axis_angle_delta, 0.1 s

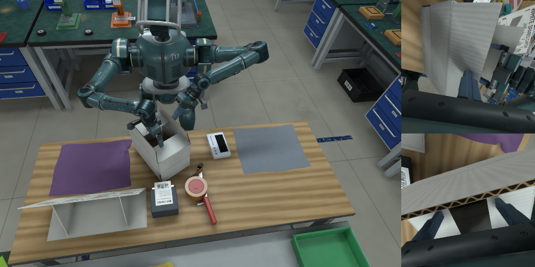R 468 -50 200, -7 8 -99, -85 -52 2, 109. L 409 48 267, 37 -60 -71, 36 -61 71, 0. Base. Camera 1208 51 1167, -61 10 -79, 9 99 5

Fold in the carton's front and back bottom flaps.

right position: 0.0 0.0 -0.1; rotation: 0.62 0.69 0.38 0.2
left position: 0.4 -0.6 -0.5; rotation: 0.45 0.82 -0.35 0.3; gripper: 0.0
base: 0.0 0.0 0.0
